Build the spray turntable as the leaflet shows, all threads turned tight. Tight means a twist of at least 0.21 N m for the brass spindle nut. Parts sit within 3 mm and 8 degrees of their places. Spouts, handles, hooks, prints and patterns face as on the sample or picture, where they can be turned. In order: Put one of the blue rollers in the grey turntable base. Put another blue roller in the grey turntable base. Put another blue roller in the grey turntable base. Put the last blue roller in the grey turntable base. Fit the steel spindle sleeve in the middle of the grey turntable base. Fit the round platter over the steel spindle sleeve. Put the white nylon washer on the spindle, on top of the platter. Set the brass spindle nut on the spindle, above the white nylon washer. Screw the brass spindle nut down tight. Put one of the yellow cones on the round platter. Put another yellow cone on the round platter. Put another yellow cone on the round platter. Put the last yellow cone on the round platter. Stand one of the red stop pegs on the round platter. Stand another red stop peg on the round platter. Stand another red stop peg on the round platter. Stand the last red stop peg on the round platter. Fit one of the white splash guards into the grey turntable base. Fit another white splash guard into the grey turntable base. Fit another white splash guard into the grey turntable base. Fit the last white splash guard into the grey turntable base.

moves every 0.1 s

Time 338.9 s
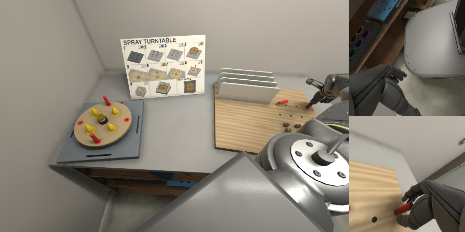C553 R671627371500600500583500556027t512520604i520559606m505559605r492534556l482533550e609557301 L439738207487588455475453415080t513510603i518411604m503410605r489410602l476412586e416619195 E468552

Rt500510500i500489500m500490500
Rt500503500i499497500m500499500r500500499
Ri500498499m500499500r499500500
Rt500503500i500497499m500496500
Rt500503500i500495500m500495500
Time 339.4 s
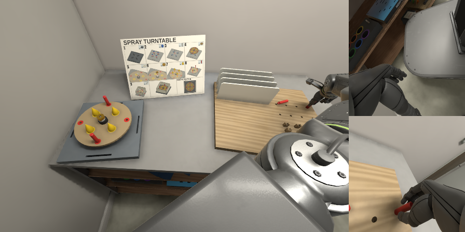C553 R671627371500600500583500556012t513526604i520551605m505552605r491534555l482533550e609557301 L439738207487588455475453415080t513510603i518411604m503410605r489410602l476412586e416619195 E468552

Rt500504500m500496500
Ri499500500r501500500
Rt501506499i499498499m500497499r501500498l500500499
Rt501507498m500497498l501500498
R499495499t501507498i500496499m500496498r500500497
